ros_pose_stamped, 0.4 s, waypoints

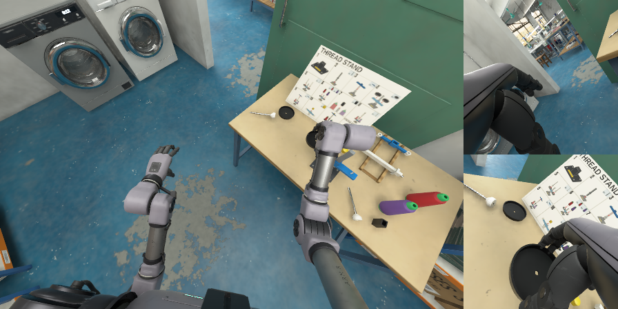R 598 -302 150, -2 0 -100, 100 -9 -2, 82, tips 14 -1 124, 25 96 125, 5 97 125, -12 43 56, -28 40 51. L 408 291 119, 43 6 -90, -90 -4 -43, 96, tips 15 12 123, 26 -105 124, 5 -106 125, -16 -106 122, -40 -102 103. Base. Head 9 67. Camera 218 9 739, 39 6 -92, 16 -99 0
right_pose: {position: {x: 0.5984, y: -0.3024, z: 0.1497}, orientation: {x: -0.737, y: -0.675, z: 0.004, w: 0.007}}
right_gripper: {position: 0.0821}
right_thumb: {thumb_x: 0.0141, thumb_y: -0.0005, thumb_z: 0.1243}
right_index: {index_x: 0.0250, index_y: 0.0960, index_z: 0.1254}
right_middle: {middle_x: 0.0050, middle_y: 0.0972, middle_z: 0.1249}
right_ring: {ring_x: -0.0118, ring_y: 0.0425, ring_z: 0.0555}
right_little: {little_x: -0.0277, little_y: 0.0402, little_z: 0.0509}
left_pose: {position: {x: 0.4085, y: 0.2914, z: 0.1193}, orientation: {x: -0.708, y: 0.671, z: -0.137, w: 0.172}}
left_gripper: {position: 0.0960}
left_thumb: {thumb_x: 0.0150, thumb_y: 0.0120, thumb_z: 0.1231}
left_index: {index_x: 0.0259, index_y: -0.1055, index_z: 0.1244}
left_middle: {middle_x: 0.0050, middle_y: -0.1062, middle_z: 0.1253}
left_ring: {ring_x: -0.0161, ring_y: -0.1064, ring_z: 0.1217}
left_little: {little_x: -0.0397, little_y: -0.1020, little_z: 0.1032}
base: {forward: 0.0000, left: 0.0000, turn_left: 0.000}
head: {pan: 0.160, tilt: 1.163}

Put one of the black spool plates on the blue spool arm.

right_pose: {position: {x: 0.5775, y: -0.3421, z: 0.1524}, orientation: {x: -0.786, y: -0.618, z: 0.000, w: -0.001}}
right_gripper: {position: 0.0672}
right_thumb: {thumb_x: 0.0172, thumb_y: 0.0354, thumb_z: 0.1221}
right_index: {index_x: 0.0240, index_y: 0.0779, index_z: 0.1264}
right_middle: {middle_x: 0.0050, middle_y: 0.0786, middle_z: 0.1238}
right_ring: {ring_x: -0.0116, ring_y: 0.0422, ring_z: 0.0558}
right_little: {little_x: -0.0275, little_y: 0.0402, little_z: 0.0509}
left_pose: {position: {x: 0.4083, y: 0.2913, z: 0.1192}, orientation: {x: -0.708, y: 0.670, z: -0.137, w: 0.173}}
left_thumb: {thumb_x: 0.0150, thumb_y: 0.0119, thumb_z: 0.1231}
left_index: {index_x: 0.0259, index_y: -0.1054, index_z: 0.1244}
base: {forward: 0.0000, left: 0.0001, turn_left: 0.000}
